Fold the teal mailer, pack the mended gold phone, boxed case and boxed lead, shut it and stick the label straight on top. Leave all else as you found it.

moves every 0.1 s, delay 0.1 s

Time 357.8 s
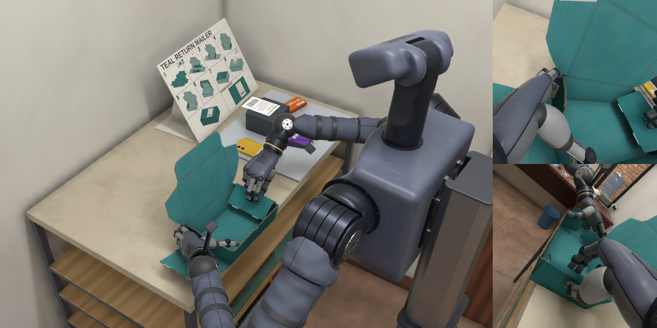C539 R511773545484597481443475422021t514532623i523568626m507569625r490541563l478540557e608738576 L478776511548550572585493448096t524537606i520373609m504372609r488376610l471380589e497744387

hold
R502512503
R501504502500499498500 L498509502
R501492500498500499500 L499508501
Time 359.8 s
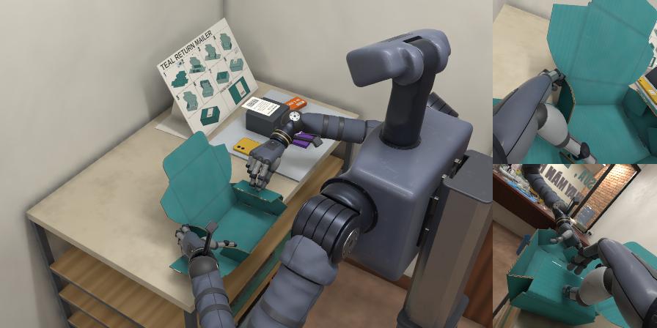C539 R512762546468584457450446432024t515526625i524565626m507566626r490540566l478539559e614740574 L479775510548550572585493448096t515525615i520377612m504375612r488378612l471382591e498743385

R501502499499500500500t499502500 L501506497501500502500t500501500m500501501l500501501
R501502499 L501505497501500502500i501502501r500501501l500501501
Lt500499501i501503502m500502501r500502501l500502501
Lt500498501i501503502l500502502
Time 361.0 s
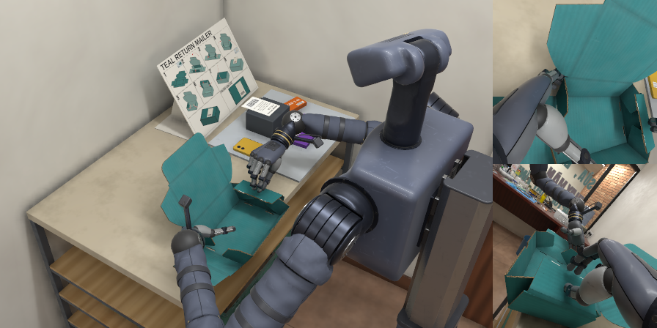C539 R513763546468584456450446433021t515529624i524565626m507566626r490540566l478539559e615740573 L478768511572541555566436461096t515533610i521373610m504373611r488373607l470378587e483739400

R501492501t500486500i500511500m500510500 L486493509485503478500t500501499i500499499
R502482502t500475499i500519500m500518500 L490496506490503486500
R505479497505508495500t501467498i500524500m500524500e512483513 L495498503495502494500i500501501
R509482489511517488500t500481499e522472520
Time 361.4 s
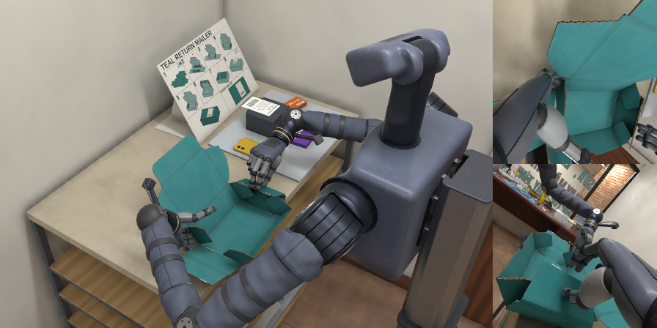C539 R513758546468585457449447433053t515511624i524579626m507579626r490540566l478539559e617737576 L473765514585528545543413474096t515534608i521372608m504372610r488372606l470377586e477737412

R512484483514521484500t500495500e518470520
R510485481512523484500t500504501e507474517 L500500500500500500500
R505489480509525486500e495485511 L499500500
R503492480508526486500e482500503
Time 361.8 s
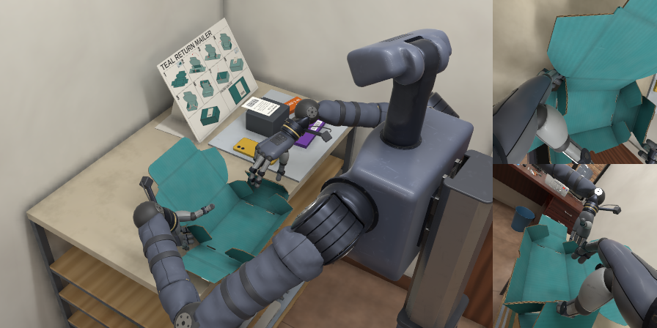C539 R518753541478596481423471443077t515500624i524592626m507592626r490540566l478539559e621727583 L473764514585528545542413474096t515534608i521373609m504372610r488372606l470377586e476737412

R499495475506530486500t500501500
R494499469504536486500
R491504466502539488500
R491507467501539489500
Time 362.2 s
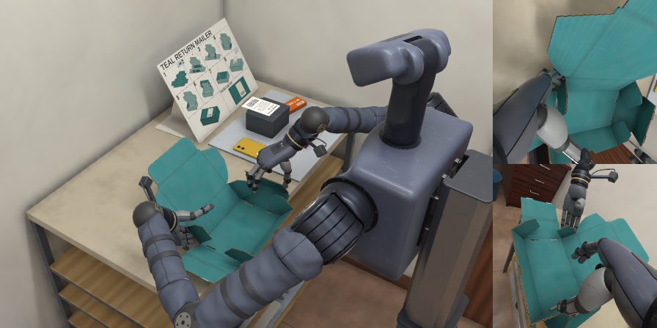C539 R518751529495600497401495488075t515502624i524592626m507592626r490540566l478539559e600736577 L473764514585528545542413475096t515534608i521373609m504372610r488372606l470377586e476737412

R493514470501536491500
R496522475501532493500
R498526480500526495500
R500526486500519498500
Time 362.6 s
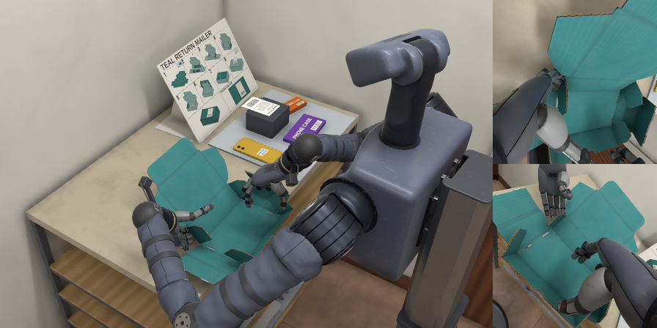C539 R515758517505600497408506538075t515502624i524592626m507592626r490540566l478539559e584747561 L473765514585528545542413475096t515534608i521373609m504372610r488372606l470377586e476737412

R501519492501511499500
hold
R500501499500501500500
hold
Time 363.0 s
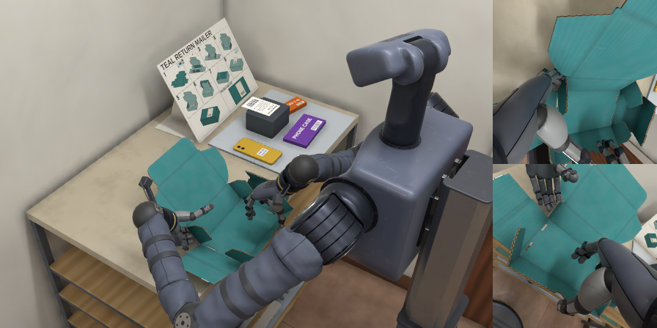C539 R516764514506600496414507551075t515502624i524592626m507592626r490540566l478539559e584749557 L473764514585528545542413474096t515534608i521373609m504372610r488372606l470377586e476737412

hold
R500500500
hold
L502500499
R501500500 L502499499
hold
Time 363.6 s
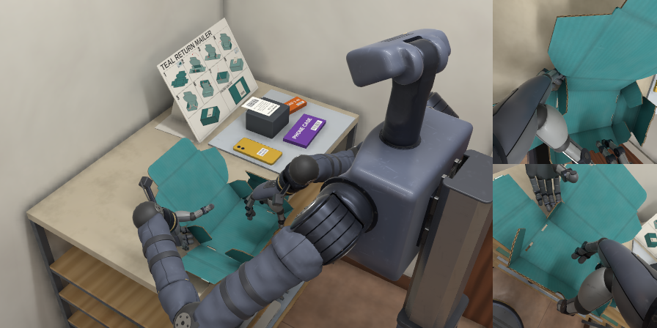C539 R515764514506600496414507551075t515502624i524592626m507592626r490540566l478539559e584750557 L474765514585528545542413475096t515534608i521373609m504372610r488372606l470377586e477737412

hold
hold
R495493486499483498500
R489487472499467495500
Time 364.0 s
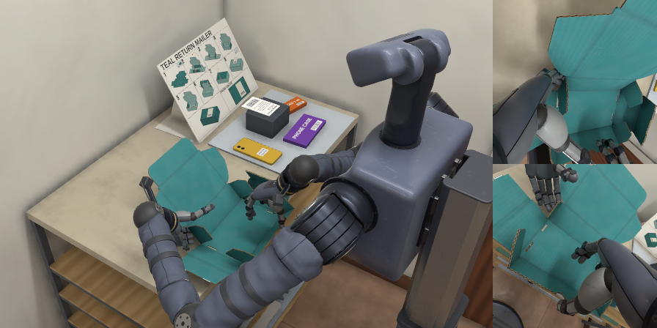C539 R516764514506600496413507549075t515502624i524592626m507592626r490540566l478539559e584750557 L474764514585528545542413475096t515534608i521373609m504372610r488372606l470377586e477737412

R483486466499461494500e467479508
R480490465499460494500e463472511
R478496466499460494500e464474504
R477503468500463495500
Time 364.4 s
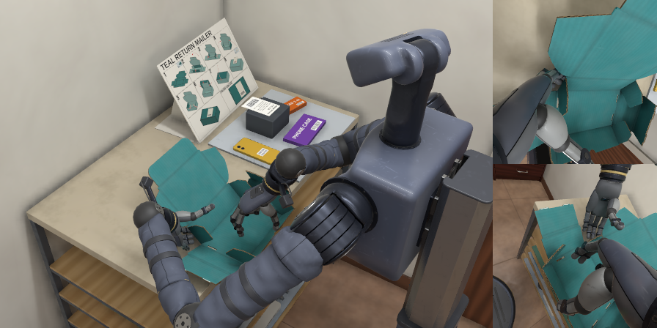C539 R509759499516599502402516493075t515502624i524592626m507592626r490540566l478539559e571741559 L474764514585528545542413474096t515534608i521372609m504372610r488372606l470377586e477737412

R481520475500473497500
R490535486499485498500
R502528503499494499500
R511513518
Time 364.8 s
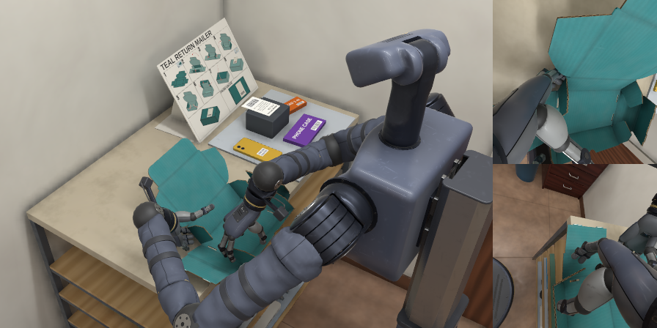C539 R502769491520598509410522461075t515502624i524592626m507592626r490540566l478539559e563738556 L473764514585528545542413474096t515534608i521372609m504372610r488372606l470377586e477737412

R515504524
R514499522
R507484510499504502500
R502469499499509503500
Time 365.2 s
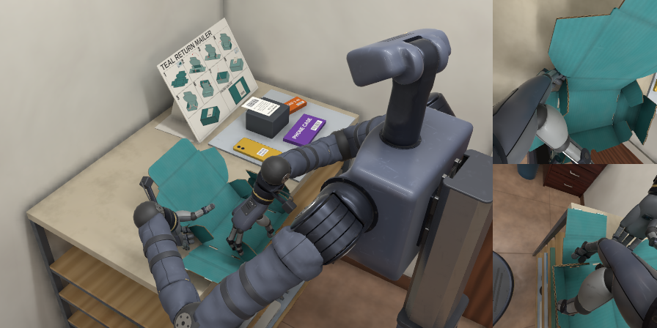C539 R508768500518598507409519463075t515502624i524592626m507592626r490540566l478539559e572739563 L474764514585528545542413474096t515534608i521372609m504372610r488372606l470377586e477737412

R504472502499518504500
R510485513500528505500
R516498523500535505500
R518506527500538505500
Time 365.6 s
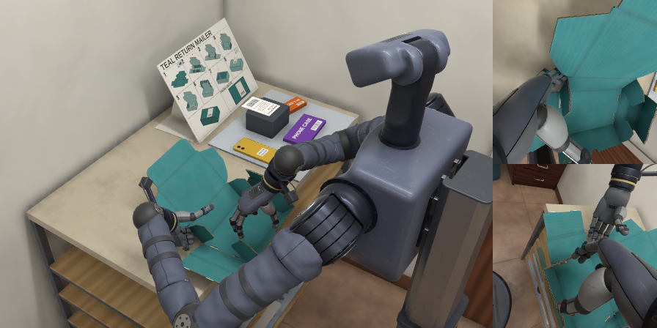C539 R511760504512599500401512499075t515502624i524592626m507592626r490540566l478539559e576741563 L474764514585528545542413474096t515534608i521372609m504372610r488372606l470377586e477737412

R517515529501538505500e527515498
R514521527502536504500e525514496
R510528519502526502500e522512495
R505533511501515501500
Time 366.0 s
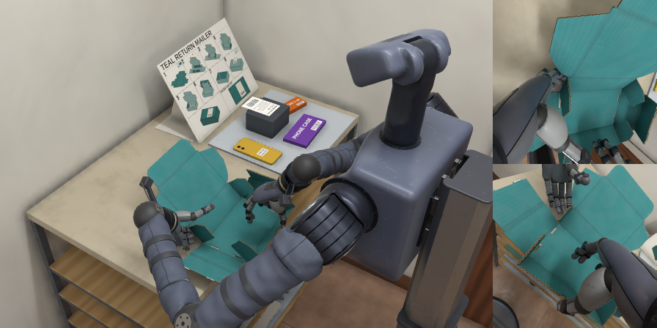C539 R517768515505600497412506547075t515502624i524592626m507592626r490540566l478539559e587747562 L474764514585528545542413474096t515534608i521372609m504372610r488372606l470377586e477737412

R501537506501506501500
R499537503501502500500t500505500i500498499m500496499e519510492 L501501501500500501500
R497531502500500499500t500513500i500490499m500488499e512508493 L503502503503500506500
R494522504499500499500t500513500i500489500m500488500 L505503505506501510500
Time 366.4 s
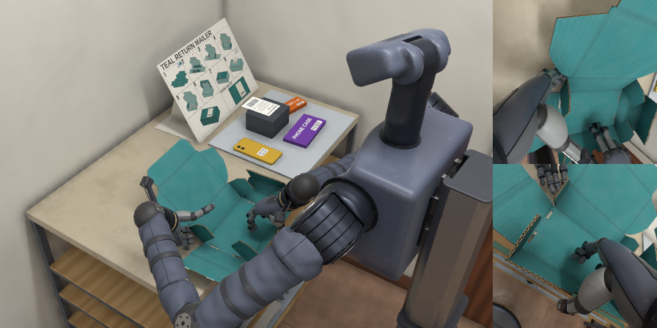C539 R517782517505600497415506552071t515504624i524590625m507590625r490540566l478539559e593750560 L474765514585529545544414474096t515534608i521372609m504372610r488372606l470377586e477737412

R491511506499500498500t500512500i500487500m500488500 L503502503506500510500
R491509506498500496500t500501500i500500501m500501500 L501501502505499507500
R490509507t500503500i500501500m500503500r500501498l501500499 L499501503505499506500
R490509508498500495500t501508499i500502500m500502500r500500497l501500497 L499501503505500506500
